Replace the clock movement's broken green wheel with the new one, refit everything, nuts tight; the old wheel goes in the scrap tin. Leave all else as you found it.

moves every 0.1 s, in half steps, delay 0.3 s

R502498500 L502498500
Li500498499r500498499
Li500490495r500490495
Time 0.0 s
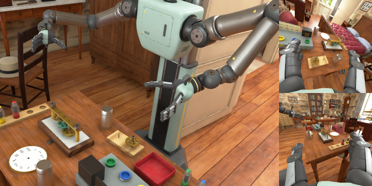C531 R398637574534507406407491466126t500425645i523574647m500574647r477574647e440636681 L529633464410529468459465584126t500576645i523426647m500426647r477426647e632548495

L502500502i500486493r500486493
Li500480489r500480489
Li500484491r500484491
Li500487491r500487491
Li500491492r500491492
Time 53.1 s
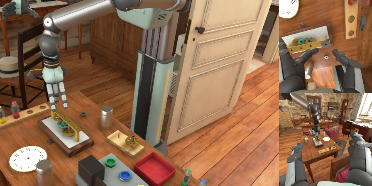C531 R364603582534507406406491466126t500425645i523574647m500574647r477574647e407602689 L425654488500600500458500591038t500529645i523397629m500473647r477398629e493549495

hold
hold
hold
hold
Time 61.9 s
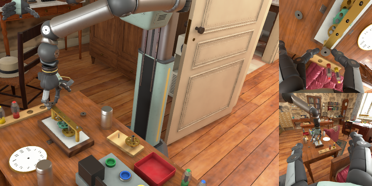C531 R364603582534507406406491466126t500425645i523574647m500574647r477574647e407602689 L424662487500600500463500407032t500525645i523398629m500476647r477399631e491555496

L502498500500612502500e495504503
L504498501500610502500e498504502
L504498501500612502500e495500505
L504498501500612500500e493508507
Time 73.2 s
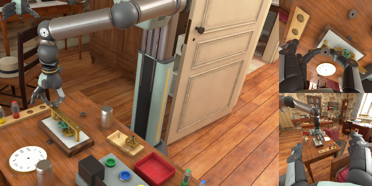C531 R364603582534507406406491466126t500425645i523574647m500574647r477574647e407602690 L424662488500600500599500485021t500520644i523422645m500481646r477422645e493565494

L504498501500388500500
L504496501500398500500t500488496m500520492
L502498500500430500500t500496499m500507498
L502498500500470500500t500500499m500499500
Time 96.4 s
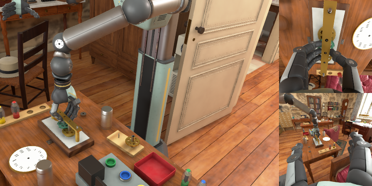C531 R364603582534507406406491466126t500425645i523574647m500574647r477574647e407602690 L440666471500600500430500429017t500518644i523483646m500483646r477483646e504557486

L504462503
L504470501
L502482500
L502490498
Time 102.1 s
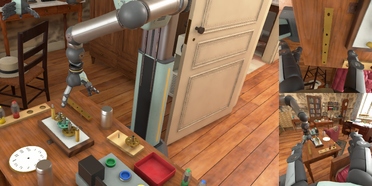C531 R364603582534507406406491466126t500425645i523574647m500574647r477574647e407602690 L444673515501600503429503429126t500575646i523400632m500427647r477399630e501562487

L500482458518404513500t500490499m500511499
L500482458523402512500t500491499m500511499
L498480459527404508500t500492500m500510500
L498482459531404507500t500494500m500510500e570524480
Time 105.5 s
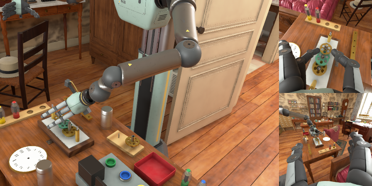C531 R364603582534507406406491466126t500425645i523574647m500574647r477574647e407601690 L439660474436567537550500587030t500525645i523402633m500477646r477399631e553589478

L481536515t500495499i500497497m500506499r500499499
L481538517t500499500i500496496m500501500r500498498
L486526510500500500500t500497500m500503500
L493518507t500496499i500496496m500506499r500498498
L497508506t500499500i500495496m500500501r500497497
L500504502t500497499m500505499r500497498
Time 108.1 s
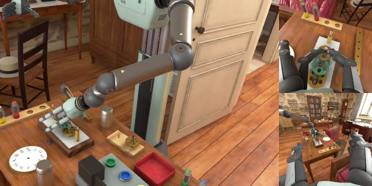C531 R364603582534507406406491466126t500425645i523574647m500574647r477574647e407601690 L435669478436567538550500586014t500519646i523405635m500487646r477405635e547594480

L502446498i500507504r500507504
L502446498i500507504r500507504
L502446498
L500456500i500505502r500505502
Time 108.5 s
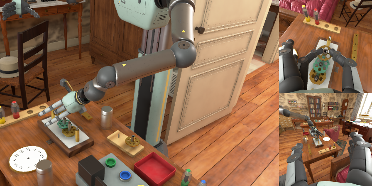C531 R364603582534507406406491466126t500425645i523574647m500574647r477574647e407601690 L435661478436567537550500586014t500519646i523413640m500487646r477413640e549591478

L500468498
L502482500i500503501r500503501
L504490501t500494498i500502501m500508498r500502501
Lt500495498m500507498
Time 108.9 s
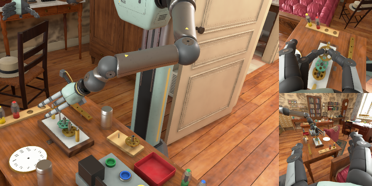C531 R364603582534507406406491466126t500425645i523574647m500574647r477574647e407601690 L434651477436567537550500587007t500515645i523421644m500490645r477421644e551586477

Lt500494498m500508497
L502498502t500493497m500510495
Lm500511495
Lt500492497
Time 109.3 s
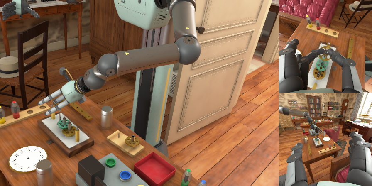C531 R364603582534507406406491466126t500425645i523574647m500574647r477574647e407601690 L435650477436567537550500587008t500515645i523422645m500489646r477422645e551586477

Lm500511495
L518498499500498500500
L545498497500494500500
L572502495498488498500
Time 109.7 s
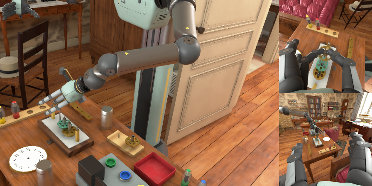C531 R364603582534507406406491466126t500425645i523574647m500574647r477574647e407601690 L434650477436567537550500586007t500515644i523422645m500490645r477422645e551586477

L594508492496484497500
L607516490496482497500
L611522491498482498500e602478522
L606528492498482498500e593472524
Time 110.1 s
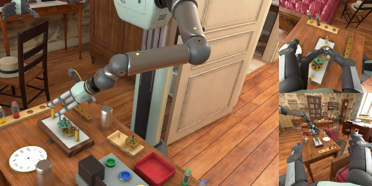C531 R364603582534507406407491466126t500425645i523574647m500574647r477574647e407601690 L445651476435568532545500590007t500515644i523422645m500490645r477423645e561586477

L604532492498480498500e583470527
L600532491498482498500
L586526493498486500500
L570522494498488500500
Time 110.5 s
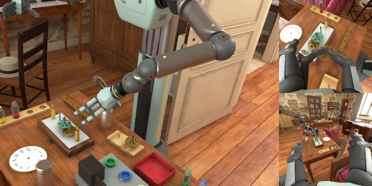C531 R365603582534507406407491466126t500425645i523574647m500574647r477574647e407602690 L468657474432570521531502595007t500515644i523422645m500490645r477423645e583581482

L547514497500490500500
L531508499500494500500
L516502498
L508500501
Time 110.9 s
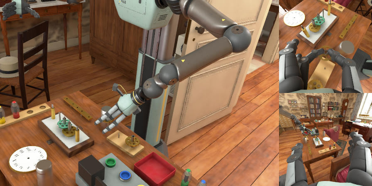C531 R365603582534507406407491466126t500425645i523574647m500574647r477574647e407601689 L485662472431571513521503598007t500515644i523422645m500490645r477423645e597574487

L506500501500498500500
hold
hold
hold
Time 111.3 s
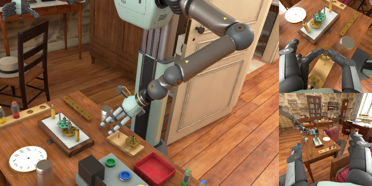C531 R364603582534507406406491466126t500425645i523574647m500574647r477574647e407601689 L488663471431571512519503598007t500515644i523422645m500490645r477423645e599573489

Lt500493498m500512495
hold
hold
L523500497
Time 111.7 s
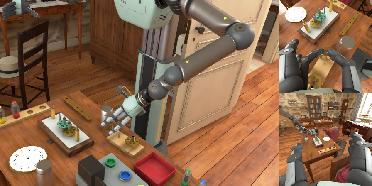C531 R365603582534507406406491466126t500425645i523574647m500574647r477574647e407601689 L489663471431571511519502598007t500515644i523422645m500490645r477423645e600572489

L540504492
L542510492500500498500
L535516495
L521520497
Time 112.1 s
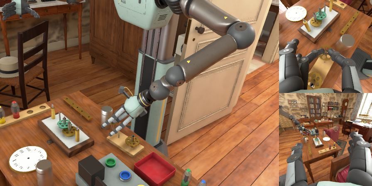C531 R364603582534507406406491466126t500425645i523574647m500574647r477574647e407601689 L493664470431571511518503598007t500515645i523422645m500490645r477423645e602571490

L506522499
L500522500
L502522502
L504522501
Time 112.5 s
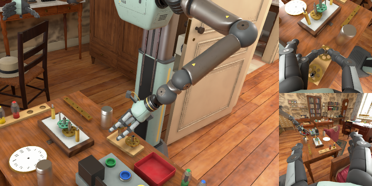C531 R365603582534507406406491466126t500425645i523574647m500574647r477574647e407601689 L497668469431572511519502598007t500515645i523422645m500490645r477423645e602570491

L502522502
L502514502
hold
hold
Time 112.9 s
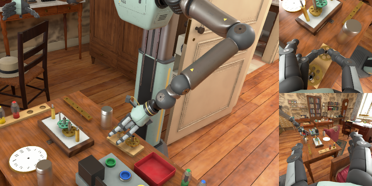C531 R365603582534507406406491466126t500425645i523574647m500574647r477574647e407601689 L497674469431572512519502598007t500515645i523422645m500490645r477423645e600574490

hold
Lt500496499m500506498
Lt500501500m500501500
Lm500499500
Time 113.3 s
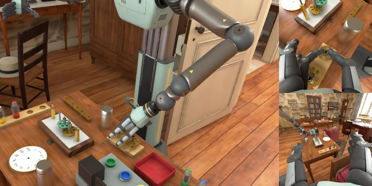C531 R365603582534507406406491466126t500425645i523574647m500574647r477574647e407601689 L497674469431572512519502598007t500515645i523422645m500490645r477423645e600574490

Lt500501500
Lt500501500m500499500
Lt500502500m500499500
Lt500506500i500498499m500495500r500498499
Lt500508500i500487493m500492500r500487493
Lt500509500i500483491r500483491
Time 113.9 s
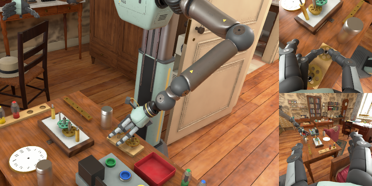C531 R364603582534507406406491466126t500425645i523574647m500574647r477574647e407601689 L497674469431572512519502598011t500516645i523422645m500488646r477423645e600574490

L500500502t500507500i500482488m500495501r500482488
Lt500505500i500487491r500487491
Lt500501500i500495495r500495495
L500486500t500498500i500496497m500499500r500496497
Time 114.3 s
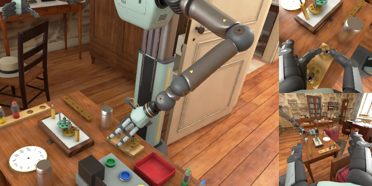C531 R364603582534507406406491466126t500425645i523574647m500574647r477574647e407601689 L497674469431572512519502598024t500523645i523409638m500481646r477409639e600574490

L498466500t500497500i500495496r500495496
L480454499500504500500
L445460500498510498500
L417466500499516496500i500499499m500499500r500499499
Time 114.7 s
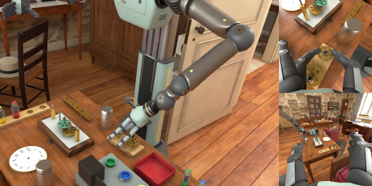C531 R365603582534507406406491466126t500425645i523574647m500574647r477574647e407601689 L497673469431572512519502598028t500525645i523401632m500479647r477401632e600574490

L403472497501520496500
L399474497501520496500t500501500m500499500e413536462
L401474497501520496500i500498498r500498498
L403474497500520498500m500499500
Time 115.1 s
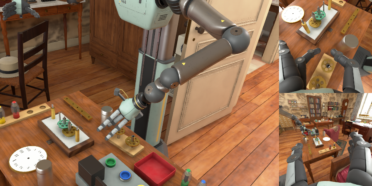C531 R365603582534507406406491466126t500425645i523574647m500574647r477574647e407601689 L484665469434573517527502596027t500523645i523399631m500479646r477399631e596576487

L403478499500520498500
L413490499500518498500
L425504499500516500500
L445510500500512500500
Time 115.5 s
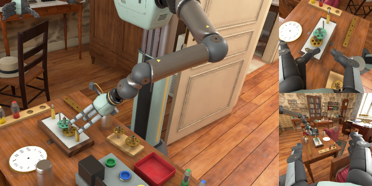C531 R364603582534507406406491466126t500425645i523574647m500574647r477574647e407601689 L462659468439574527541501591028t500524645i523399631m500478647r477399631e576583480

L465510501
L484506502500504500500
L492502501
L496500499
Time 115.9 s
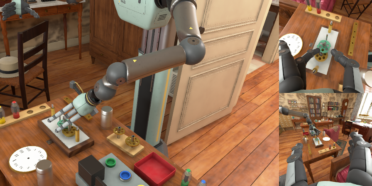C531 R364603582534507406406491466126t500425645i523574647m500574647r477574647e407601690 L447660468443574534551500586029t500524645i523399631m500477647r477399631e554586477

L498502500
hold
hold
hold
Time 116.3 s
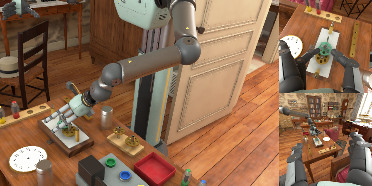C531 R364603582534507406406491466126t500425645i523574647m500574647r477574647e407601690 L445661468443574535552500585029t500524645i523399631m500477647r477399631e551587477

hold
L495518505t500499500i500498498m500501500r500498498
L486536512t500496499i500500499m500506498r500500499
L484536514t500499500i500498498m500501500r500498498
L488526510t500499500
L495516507t500497499i500497497m500503499r500497497
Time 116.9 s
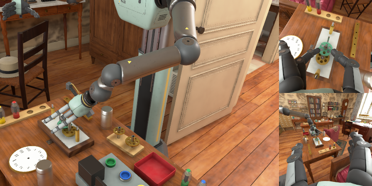C531 R364603582534507406406491466126t500425645i523574647m500574647r477574647e407601690 L444662469443574535552500585029t500524645i523399631m500477647r477399631e551587477

L497508504t500499500i500497497m500500501r500497497
L500502502m500501500
Lt500497499i500498498m500505499r500497498
Lt500501500i500496496m500500501r500496496
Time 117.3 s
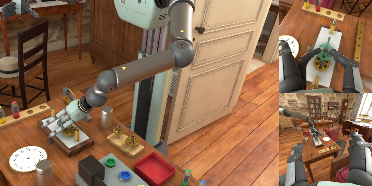C531 R364603582534507406406491466126t500425645i523574647m500574647r477574647e407601690 L441669471443574535552500585025t500522645i523401632m500480646r477401632e547591478

Lt500498500i500497497m500504499r500497497
Lt500501501i500495496m500498501r500498498
Lt500499500m500503499
Lt500500501m500500501r500499499
